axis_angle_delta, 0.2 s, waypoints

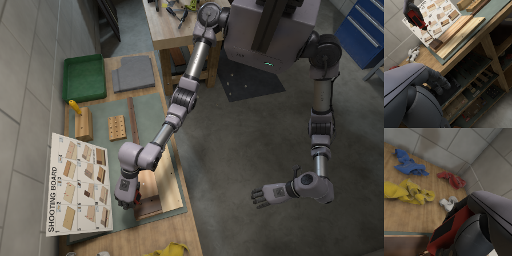R 732 -247 222, 0 0 -100, 99 14 0, 36, tips 14 23 124, 23 73 125, 5 74 125, -13 72 121, -32 68 110. L 489 249 162, 0 0 -100, -47 88 0, 88, tips 15 5 124, 25 -98 126, 5 -98 125, -15 -99 122, -38 -94 107. Base. Camera 817 17 1109, -46 -18 -87, -40 92 2

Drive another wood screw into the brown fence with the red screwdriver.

right position: -0.6 0.0 -1.3; rotation: -0.12 0.64 -0.76 1.3; gripper: 2.1; thumb: 0.5 3.5 -1.3; index: -0.2 -2.2 -0.6; middle: 0.0 -1.2 -0.3; ring: 0.0 -0.6 -0.2; little: 0.0 0.1 0.0
left position: -0.1 0.0 0.0; rotation: 0.06 0.12 -0.99 0.9; gripper: 8.7; thumb: 0.1 -0.2 0.0; index: 0.0 0.1 0.0; middle: 0.0 0.0 0.1; ring: 0.0 0.0 0.0; little: -0.1 -0.3 -0.1
base: -0.1 0.0 0.0
